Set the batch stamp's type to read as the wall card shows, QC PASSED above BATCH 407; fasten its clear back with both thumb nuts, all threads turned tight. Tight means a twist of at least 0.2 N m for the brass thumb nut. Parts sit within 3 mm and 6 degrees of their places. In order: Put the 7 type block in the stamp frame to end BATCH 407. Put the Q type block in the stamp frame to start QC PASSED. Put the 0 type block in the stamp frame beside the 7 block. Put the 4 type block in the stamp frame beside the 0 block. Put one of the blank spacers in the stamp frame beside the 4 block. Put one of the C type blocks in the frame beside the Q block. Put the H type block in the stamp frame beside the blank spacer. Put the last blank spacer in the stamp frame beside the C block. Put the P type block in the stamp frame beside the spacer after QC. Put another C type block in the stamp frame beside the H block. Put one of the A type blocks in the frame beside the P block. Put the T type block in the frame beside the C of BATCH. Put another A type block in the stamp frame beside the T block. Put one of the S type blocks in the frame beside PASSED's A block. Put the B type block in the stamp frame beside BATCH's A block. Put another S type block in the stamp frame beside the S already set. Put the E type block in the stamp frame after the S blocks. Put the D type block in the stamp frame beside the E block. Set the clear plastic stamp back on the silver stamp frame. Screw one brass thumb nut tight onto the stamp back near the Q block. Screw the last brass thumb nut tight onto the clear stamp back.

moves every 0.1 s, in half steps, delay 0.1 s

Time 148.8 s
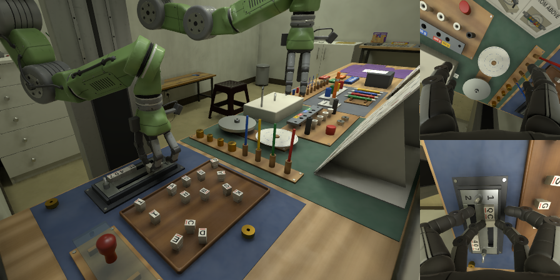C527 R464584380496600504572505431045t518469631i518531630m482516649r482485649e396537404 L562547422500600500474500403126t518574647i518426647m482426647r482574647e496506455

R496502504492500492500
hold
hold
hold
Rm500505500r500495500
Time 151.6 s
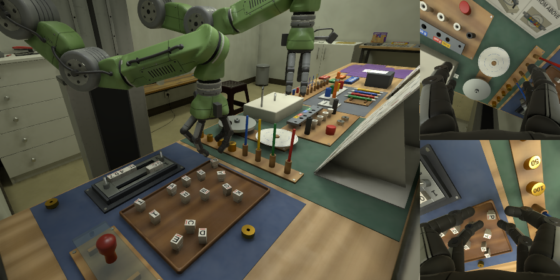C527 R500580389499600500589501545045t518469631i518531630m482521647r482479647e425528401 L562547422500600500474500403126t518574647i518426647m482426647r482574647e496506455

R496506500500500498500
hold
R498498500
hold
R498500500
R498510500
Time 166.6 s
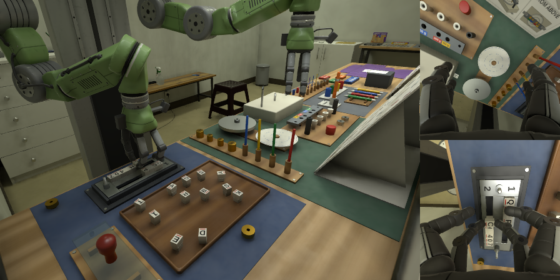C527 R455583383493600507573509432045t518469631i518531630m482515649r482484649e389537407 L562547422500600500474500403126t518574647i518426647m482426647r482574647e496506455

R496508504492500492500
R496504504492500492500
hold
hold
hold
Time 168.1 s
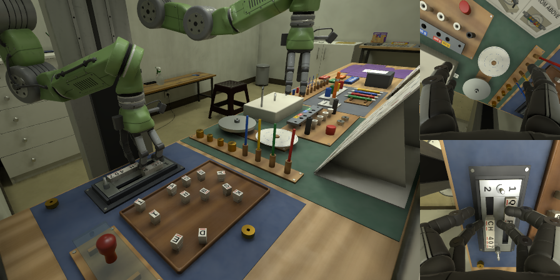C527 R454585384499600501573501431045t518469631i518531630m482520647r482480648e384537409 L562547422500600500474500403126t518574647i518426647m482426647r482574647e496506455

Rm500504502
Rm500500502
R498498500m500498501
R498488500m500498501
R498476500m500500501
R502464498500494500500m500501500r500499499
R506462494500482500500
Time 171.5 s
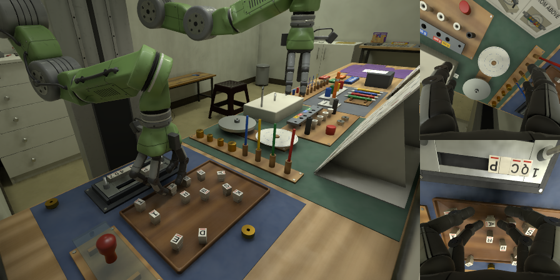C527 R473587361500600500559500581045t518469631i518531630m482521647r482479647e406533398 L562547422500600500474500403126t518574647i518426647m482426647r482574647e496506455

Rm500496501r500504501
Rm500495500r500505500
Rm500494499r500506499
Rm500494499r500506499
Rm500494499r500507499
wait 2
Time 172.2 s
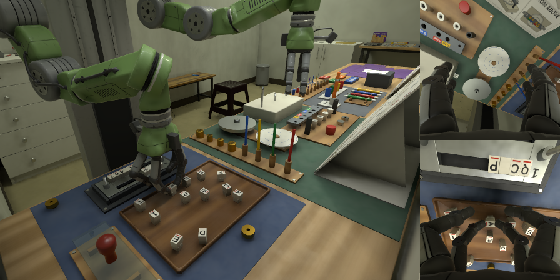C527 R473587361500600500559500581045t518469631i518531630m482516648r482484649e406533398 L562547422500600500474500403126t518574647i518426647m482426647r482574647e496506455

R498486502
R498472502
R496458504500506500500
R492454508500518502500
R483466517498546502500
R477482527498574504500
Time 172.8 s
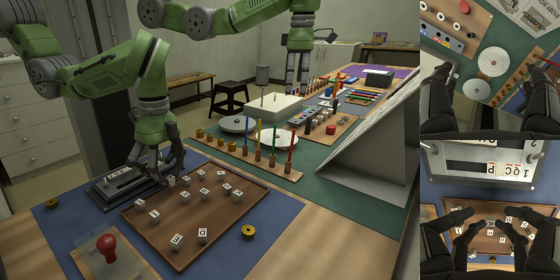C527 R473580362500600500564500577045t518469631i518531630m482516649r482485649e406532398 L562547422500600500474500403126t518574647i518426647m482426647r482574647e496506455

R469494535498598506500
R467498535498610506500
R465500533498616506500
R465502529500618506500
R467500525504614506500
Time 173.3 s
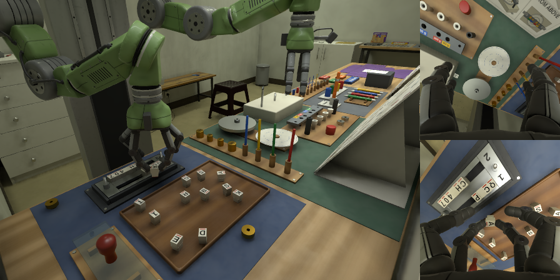C527 R465577369495600499600505504045t518469631i518531630m482516649r482485649e401534402 L562547422500600500474500403126t518574647i518426647m482426647r482574647e496506455

R469500519504602506500
R476502513504576504500
R484504507502548502500
R492510504502522502500
R496516502
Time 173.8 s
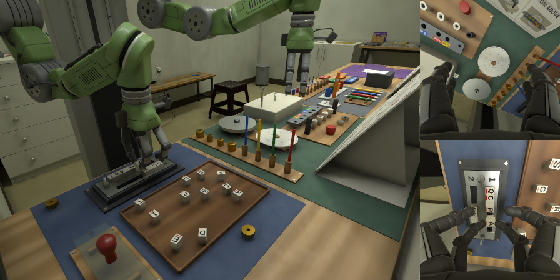C527 R459578374493600506575509435045t518469631i518531630m482516649r482485649e397536403 L562547422500600500474500403126t518574647i518426647m482426647r482574647e496506455

R498518500500500500500
R498514500
R498508500
hold
hold
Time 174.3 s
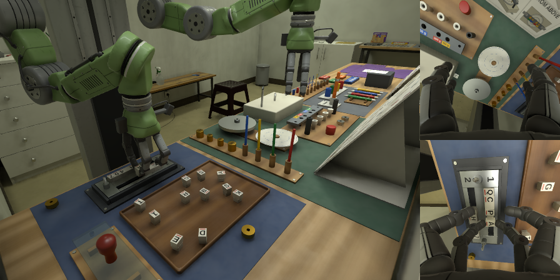C527 R459581374493599507571510431045t518469631i518531630m482516649r482485649e396537404 L562547422500600500474500403126t518574647i518426647m482426647r482574647e496506455

hold
R500500504
R502502506500502500500
R502504506
R500504502
R498504500
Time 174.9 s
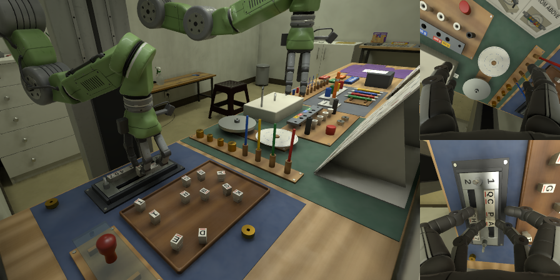C527 R459582375493599507571510430045t518469631i518531630m482516649r482485649e396537404 L562547422500600500474500403126t518574647i518426647m482426647r482574647e496506455

R500502500
R500502500498500498500
R500502500496500496500
R496506502492500494500
R494508504490500492500
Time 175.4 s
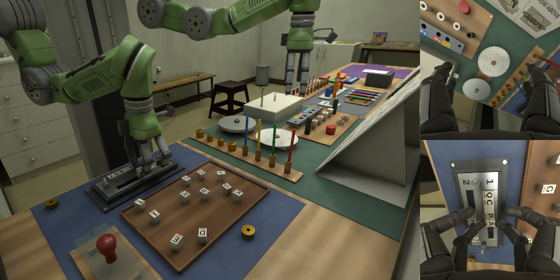C527 R459583375494600506571508430045t518469631i518531630m482516649r482485649e396538404 L562547422500600500474500403126t518574647i518426647m482426647r482574647e496506455

R494508506492500492500
R496504504494500492500
hold
R498500502
hold
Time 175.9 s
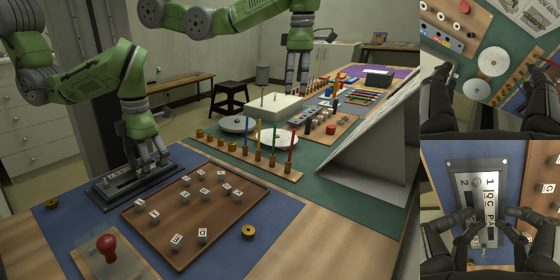C527 R459585375500600500571500430045t518469631i518531630m482516649r482485649e391539406 L562547422500600500474500403126t518574647i518426647m482426647r482574647e496506455

hold
Rm500505500r500495500
hold
hold
Rm500503499r500497499
Rm500500499r500497499
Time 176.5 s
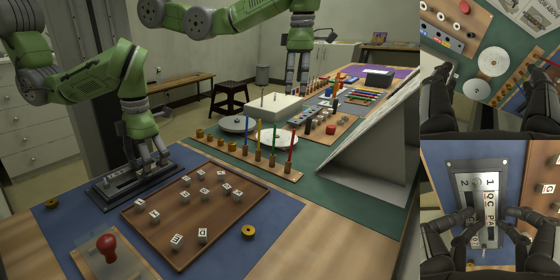C527 R459585375500600500571500430045t518469631i518531630m482520649r482481649e391539406 L562547422500600500474500403126t518574647i518426647m482426647r482574647e496506455

Rr500497499
Rm500499500r500497500
hold
Rr500499501
Rr500501501
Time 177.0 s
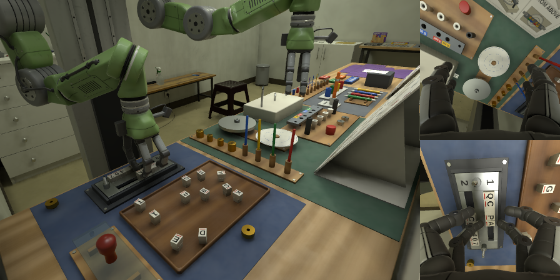C527 R459585375500600500571500430045t518469631i518531630m482520648r482480647e391539406 L562547422500600500474500403126t518574647i518426647m482426647r482574647e496506455

Rr500503501
Rr500504501
Rr500501500
R498492500m500501499r500498499
R498480500r500496499
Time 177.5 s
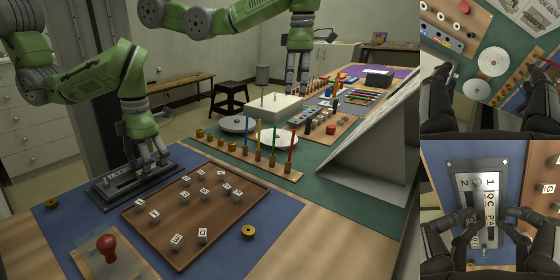C527 R459585375500600500571500430045t518469631i518531630m482520648r482483649e391539406 L562547422500600500474500403126t518574647i518426647m482426647r482574647e496506455

R498470498500498500500
R500462490r500498499
R505466468500492500500
R512480438500484500500
R517498415500480500500
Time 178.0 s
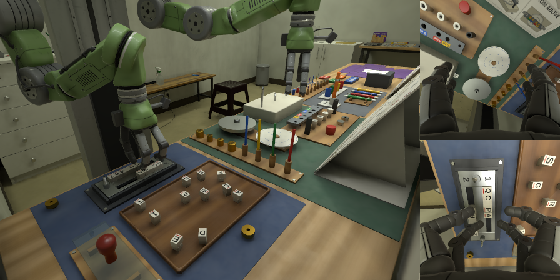C527 R459578372500600500573500432045t518469631i518531630m482521647r482479647e393538405 L562547422500600500474500403126t518574647i518426647m482426647r482574647e496506455

R519508401500478500500
R515514412498480500500
R510516438498484500500
R503516468498490500500
R500510488
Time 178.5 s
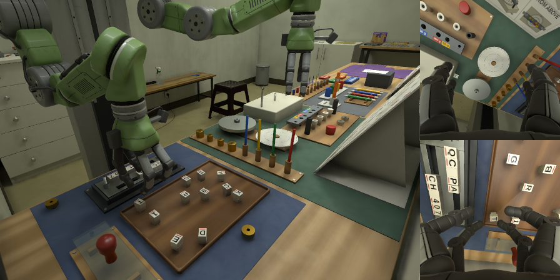C527 R464580351500600501584501445045t518469631i518531630m482521647r482479647e404536396 L562547421500600500474500403126t518574647i518426647m482426647r482574647e496506455

R498506500
hold
R498500500
hold
hold
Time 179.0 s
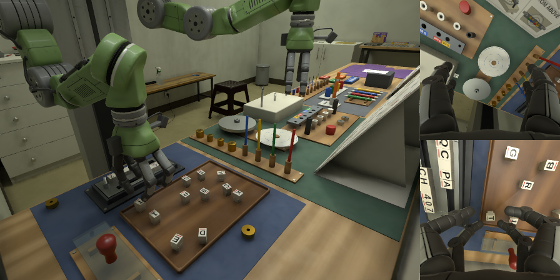C527 R464581350500600500585500447045t518469631i518531630m482521647r482479647e405537396 L562547422500600500474500403126t518574647i518426647m482426647r482574647e496506455

R500510502
R500522502
R500526502
R498522500
R498514500
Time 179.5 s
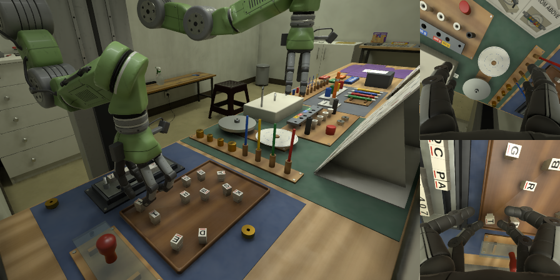C527 R464585350500600500585500447045t518469631i518531630m482521647r482479647e405537396 L562547422500600500474500403126t518574647i518426647m482426647r482574647e496506455

hold
R498498502
hold
Rm500495501r500504501
Rm500496501
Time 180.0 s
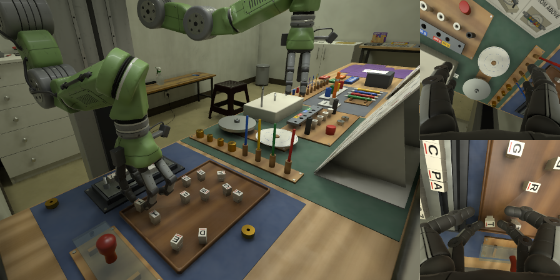C527 R464587350500600500585500447045t518469631i518531630m482521647r482479647e404537396 L562547422500600500474500403126t518574647i518426647m482426647r482574647e496506455

Rm500496501r500504501
Rm500494500r500505500
Rm500494499r500506500
Rm500493498r500506499
Rm500493498r500507499
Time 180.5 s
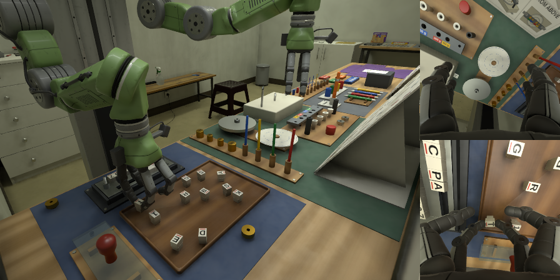C527 R464587350500600500585500447045t518469631i518531630m482516648r482484648e404537396 L562547422500600500474500403126t518574647i518426647m482426647r482574647e496506455

hold
Rr500507498
hold
hold
R498488500
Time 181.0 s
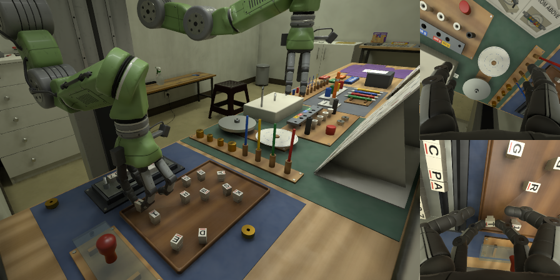C527 R464587350500600500585500447045t518469631i518531630m482516648r482484649e404537396 L562547422500600500474500403126t518574647i518426647m482426647r482574647e496506455

R498474502
R498460506
R495456518502502500500
R491464544502508502500
R486480574504512506500
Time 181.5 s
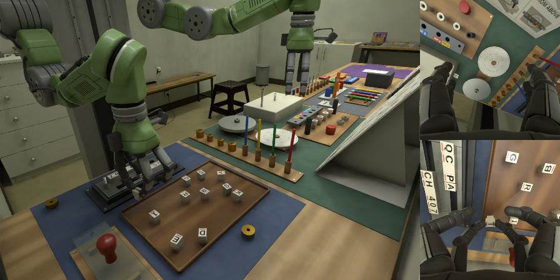C527 R464579352500600500584500446045t518469631i518531630m482516648r482485649e405537396 L562547422500600500474500403126t518574647i518426647m482426647r482574647e496506455

R481492601504516508500
R478498615506518508500
R478500615508520506500
R481502603508518506500
R486504574506512504500
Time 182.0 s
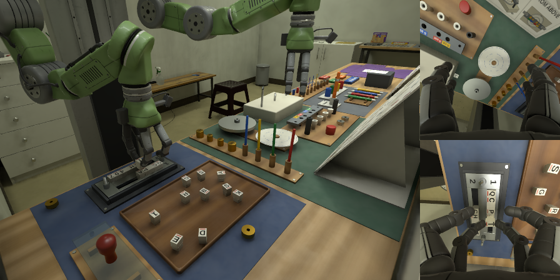C527 R459577378495600505575507434045t518469631i518531630m482516648r482485649e396537404 L562547422500600500474500403126t518574647i518426647m482426647r482574647e496506455

R491506544504506502500
R495512520
R498518506502502500500
R498518502
R498514500
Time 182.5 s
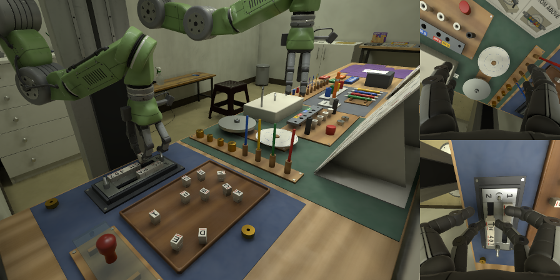C527 R458580387493600507571510431045t518469631i518531630m482516648r482485649e392538406 L562547422500600500474500403126t518574647i518426647m482426647r482574647e496506455

hold
R498502500
hold
hold
R496500500500498500500
R492502498500498502500
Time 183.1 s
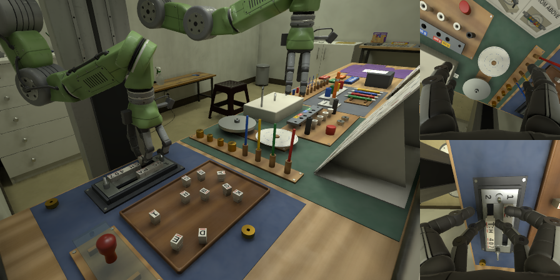C527 R458582387493600507571510431045t518469631i518531630m482516648r482485649e391538406 L562547422500600500474500403126t518574647i518426647m482426647r482574647e496506455

R492506498
R496506498
R498504498
R498502498
R498502500498500498500
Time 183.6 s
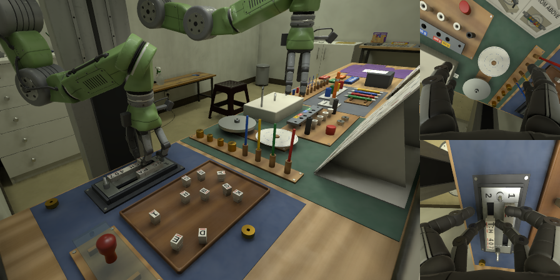C527 R457583386492599507572511431045t518469631i518531630m482516648r482485649e391539406 L562547422500600500474500403126t518574647i518426647m482426647r482574647e496506455

R498502500496500496500
R496506502494498494500
R494508504492500492500
R494506504492500492500
R496504504494500492500
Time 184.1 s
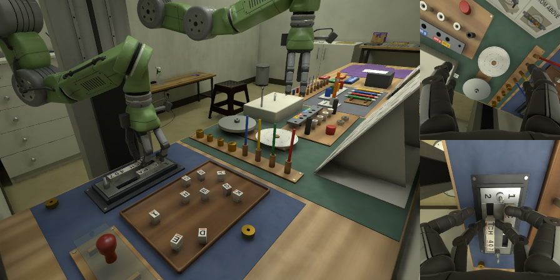C527 R457584386497600502572504431045t518469631i518531630m482516648r482484649e388539407 L562547422500600500474500403126t518574647i518426647m482426647r482574647e496506455

R498500502496500494500
hold
hold
hold
Rm500505500r500495500
hold
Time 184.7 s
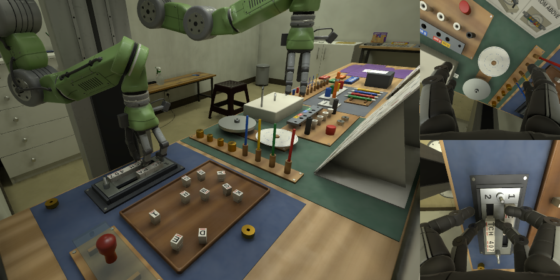C527 R457585386500600500572500431045t518469631i518531630m482516648r482484649e385539408 L562547422500600500474500403126t518574647i518426647m482426647r482574647e496506455

hold
Rm500503499r500497499
Rr500499499
Rm500502499r500500499
Rr500501500
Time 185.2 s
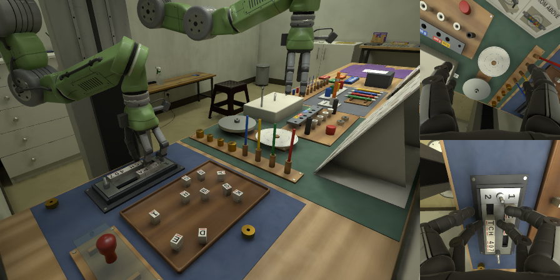C527 R456585386500600500572500431045t518469631i518531630m482520647r482479648e385539408 L562547422500600500474500403126t518574647i518426647m482426647r482574647e496506455

hold
Rm500501501
Rm500499501
Rm500497501
Rm500497501
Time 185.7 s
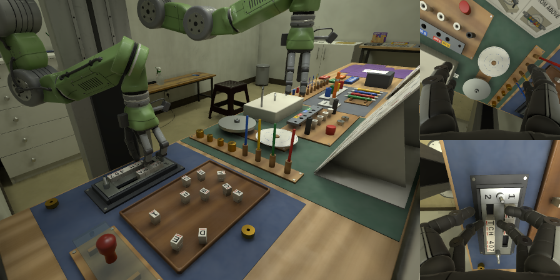C527 R456585386500600500572500431045t518469631i518531630m482520647r482480648e385539408 L562547422500600500474500403126t518574647i518426647m482426647r482574647e496506455

Rm500500499r500499500
R498494502m500502499r500499499
R498482502m500503499
R500470500500498500500
R508462498500494500500
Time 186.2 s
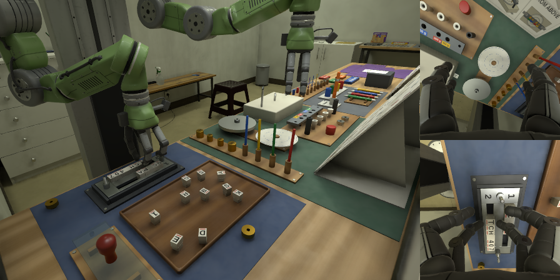C527 R457583387500600500572500431045t518469631i518531630m482520647r482480647e385539408 L562547422500600500474500403126t518574647i518426647m482426647r482574647e496506455

R528466493500486500500
R558478488500472500500
R587490483500458500500
R607498478500448500500
R617498474500442500500
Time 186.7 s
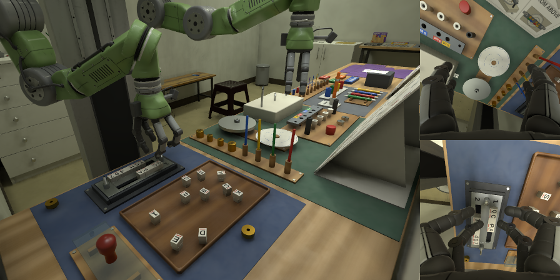C527 R465577385500600500582501442045t518469631i518531630m482521647r482479647e398538404 L562547422500600500474500403126t518574647i518426647m482426647r482574647e496506455

R619500472500440498500
R615502474500442498500
R607508474498446498500
R587512477500454496500
R557516484500470496500
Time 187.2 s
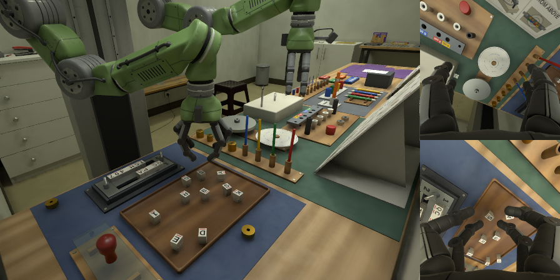C527 R497578377498600500600502493045t518469631i518531630m482521647r482479647e426532397 L562547422500600500474500403126t518574647i518426647m482426647r482574647e496506455

R528516493500484496500
R508512498
R498506500
R496502500
hold
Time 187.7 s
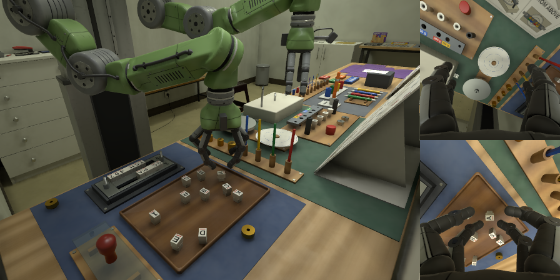C527 R506581375500600500600500508045t518469631i518531630m482521647r482479647e432529395 L562547422500600500474500403126t518574647i518426647m482426647r482574647e496506455

hold
hold
R498510500500498500500
R496520500
R496524502
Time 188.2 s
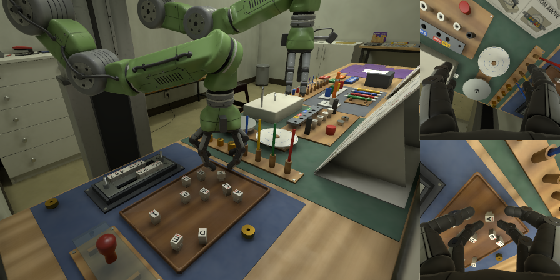C527 R506583375500600500600500509045t518469631i518531630m482521647r482479647e432529395 L562547422500600500474500403126t518574647i518426647m482426647r482574647e496506455

R496522502
R496514500
R498504500
hold
hold
Rm500495500r500505500
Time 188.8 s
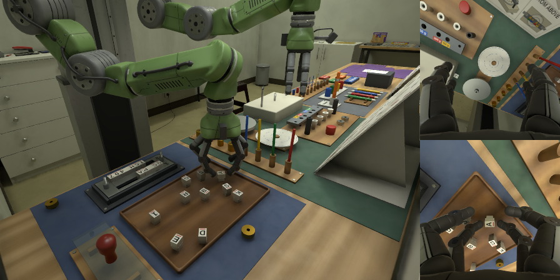C527 R506587375500600500600500509045t518469631i518531630m482521647r482479647e432530395 L562547422500600500474500403126t518574647i518426647m482426647r482574647e496506455

Rm500496501r500504501
Rm500496501r500504501
Rm500496500r500504500
Rm500494500r500506500
hold
Rm500494499r500506499
Rm500493498r500507498
hold
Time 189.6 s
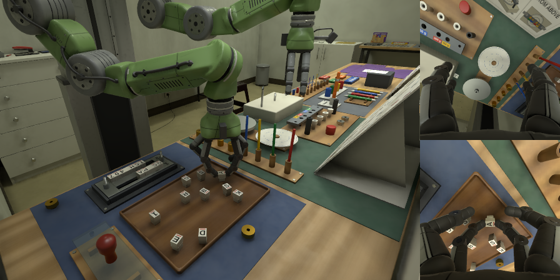C527 R506587375500600500600500509045t518469631i518531630m482516649r482484649e432530395 L562547422500600500474500403126t518574647i518426647m482426647r482574647e496506455

Rr500507498
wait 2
R496488500
R496474500
R494460500500496500500
R486456504500486500500
R464464507500462498500
R440480512500438498500
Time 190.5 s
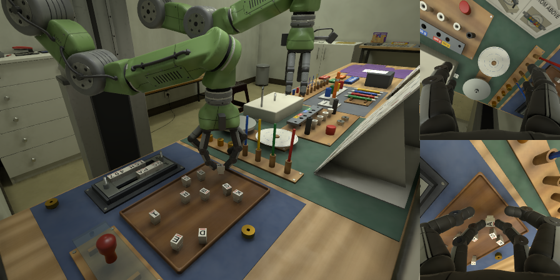C527 R505580375500600500599500513045t518469631i518531630m482516649r482484649e431529395 L562547422500600500474500403126t518574647i518426647m482426647r482574647e496506455

R419492515502416498500
R407496515502398498500
R404500513504390498500
R404502511504388498500
R408502511504388500500
